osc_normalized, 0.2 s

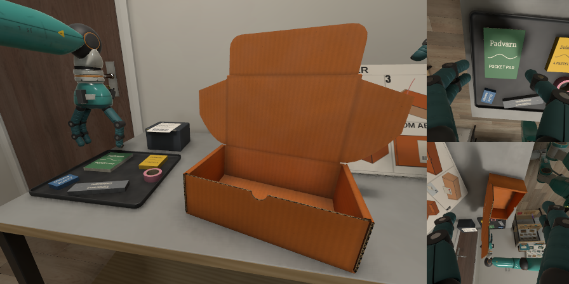R 506 -267 271, -1 50 -87, -100 -1 1, 126, tips 0 -75 146, 12 74 147, -12 74 147. L 602 389 73, -1 2 -100, 4 -100 -2, 85, tips 0 51 146, 12 -51 147, -12 -51 147. Base. Head 10 19. Camera 195 16 228, 93 16 -32, 17 -99 0

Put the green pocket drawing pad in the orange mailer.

[0.000, 0.000, 0.000, 0.000, 0.000, 0.000, -1.00, 0.000, 0.000, 0.000, 0.000, 0.000, 0.000, 0.000, 0.000, 0.000, 0.001, -0.025, -0.088, 0.000, 0.000, 0.000, -0.35, 0.000, 0.000, 0.000, 0.000, 0.000, 0.000, 0.000, 0.000, 0.000, 0.000, 0.000, 0.000, 0.000, 0.000]
